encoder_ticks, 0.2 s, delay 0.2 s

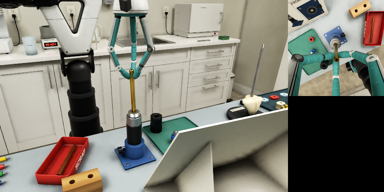R joints 109 16 -95 117 105 -82 -112, 431 87 264, 0 0 -100, -85 -53 0, 5, tips 0 -9 198, 10 6 199, -6 4 199. Torso joints 374. Base. Camera 927 -98 432, -84 37 -40, 40 91 0
3288,2228,968,3383,3239,1110,770,5,0,-9,198,10,6,199,-6,4,199,374,0,0,2048

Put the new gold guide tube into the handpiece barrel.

3261,2223,945,3385,3202,1127,775,22,0,11,190,-18,-12,184,18,-10,186,374,0,0,2048
